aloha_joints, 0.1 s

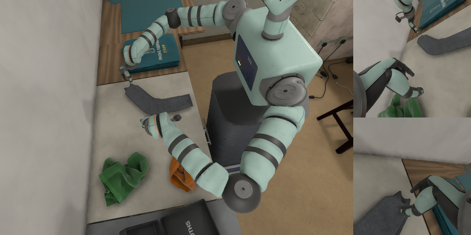R joints 70 49 -62 83 80 -101 137, 610 -228 896, 3 24 -97, 59 -79 -17, 28, tips 13 12 105, 13 68 106, 5 37 62. L joints 73 65 -66 110 94 -58 28, 507 133 961, 0 0 -100, -64 77 0, 22, tips 13 -15 104, 13 -64 105, 6 -36 62. Torso joints 249. Base. Camera 426 501 1648, -4 -51 -86, -98 17 -5
[1.279, 1.136, -1.150, 1.912, 1.637, -1.010, 0.491, 0.28, 0.013, -0.015, 0.104, 0.013, -0.064, 0.105, 0.006, -0.036, 0.062, 1.218, 0.851, -1.091, 1.452, 1.400, -1.758, 2.397, 0.35, 0.013, 0.012, 0.105, 0.013, 0.068, 0.106, 0.005, 0.037, 0.062, 0.249, 0.000, 0.000, 0.000]

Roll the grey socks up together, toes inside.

[1.279, 1.135, -1.150, 1.912, 1.637, -1.010, 0.491, 0.28, 0.013, -0.015, 0.104, 0.013, -0.064, 0.105, 0.005, -0.036, 0.062, 1.198, 0.839, -1.097, 1.442, 1.368, -1.732, 2.393, 0.35, 0.013, 0.011, 0.105, 0.013, 0.068, 0.106, 0.005, 0.037, 0.062, 0.249, 0.000, 0.000, 0.000]
